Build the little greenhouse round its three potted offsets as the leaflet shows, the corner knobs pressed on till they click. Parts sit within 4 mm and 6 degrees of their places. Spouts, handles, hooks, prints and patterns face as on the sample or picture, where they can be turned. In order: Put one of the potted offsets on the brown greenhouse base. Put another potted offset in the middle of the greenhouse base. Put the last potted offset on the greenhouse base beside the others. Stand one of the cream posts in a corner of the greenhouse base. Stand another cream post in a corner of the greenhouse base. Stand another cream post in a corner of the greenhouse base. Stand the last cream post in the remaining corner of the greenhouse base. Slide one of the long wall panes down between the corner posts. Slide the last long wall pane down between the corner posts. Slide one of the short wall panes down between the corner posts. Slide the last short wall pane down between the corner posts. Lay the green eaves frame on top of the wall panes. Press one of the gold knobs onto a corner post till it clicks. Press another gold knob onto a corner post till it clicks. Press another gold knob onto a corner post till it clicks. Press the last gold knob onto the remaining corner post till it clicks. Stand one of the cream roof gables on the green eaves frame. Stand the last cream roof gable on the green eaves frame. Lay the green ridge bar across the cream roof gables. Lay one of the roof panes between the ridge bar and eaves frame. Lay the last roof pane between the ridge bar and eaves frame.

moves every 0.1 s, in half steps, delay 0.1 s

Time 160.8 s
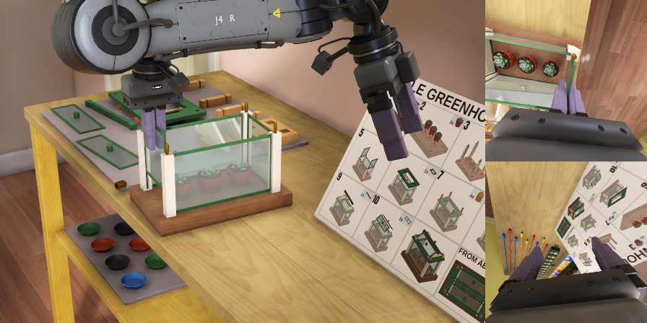C525 R557611502535592485539500592094e458562470 L460641566500600500411500454007e444562648

L500524500
L500518500e505500498
L500516500
L500510500
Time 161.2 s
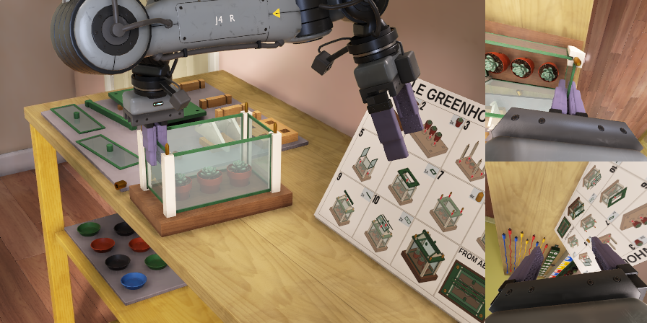C525 R557611502535592485539500592094e458562470 L460648566500600500411500454007e449562647

hold
hold
hold
L499500502500502500515
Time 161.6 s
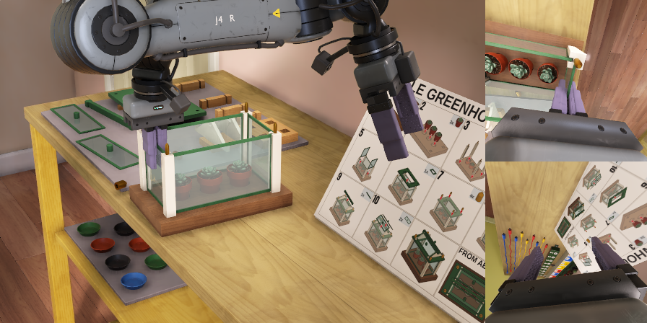C525 R557611502535592485539500592094e458562470 L460649566500600500411500454007e449562647

hold
hold
hold
hold
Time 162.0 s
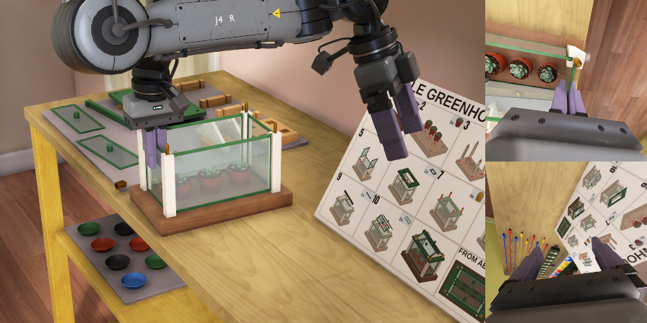C525 R557611502535592485539500592094e458562470 L460649566500600500411500455008e449562647

hold
hold
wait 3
L501478498
L501452498
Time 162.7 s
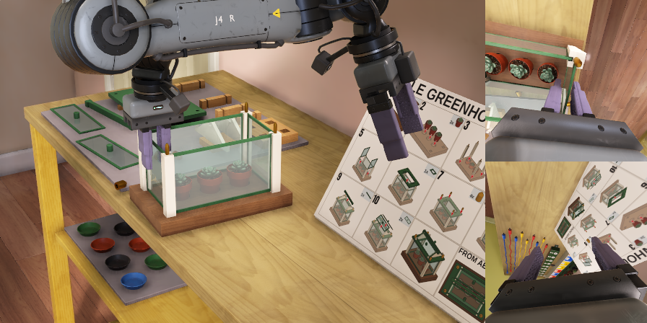C525 R557611502535592485539500592094e458562470 L460649566500600500411500455022e449562647

L498440499
L497438501500496500522
L494438513502486501500
L487444529503476499500
